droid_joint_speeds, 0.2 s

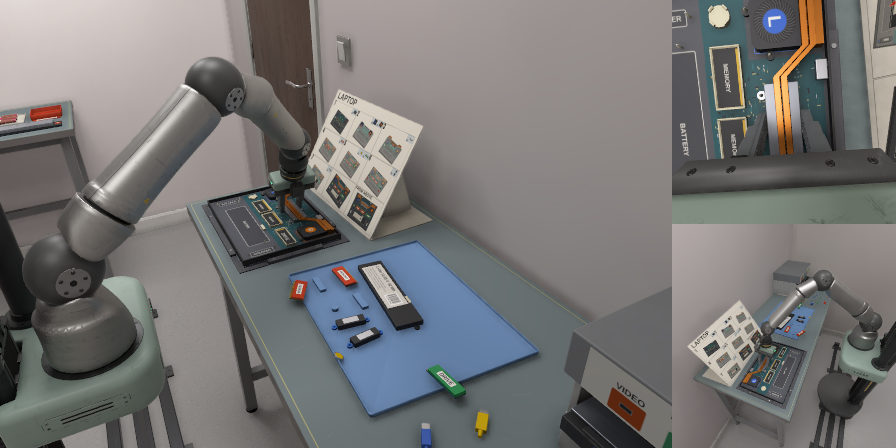R joints -12 49 27 88 -1 35 -60, 546 379 27, 0 38 -93, 100 1 0, 39. Torso joints 516. Base. Camera 166 -793 648, 35 80 -49, 90 -43 -5

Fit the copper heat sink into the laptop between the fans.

[0.00, -0.01, 0.00, 0.00, 0.00, 0.00, 0.00, 0.55, 0.000, 0.000, 0.000, 0.00]
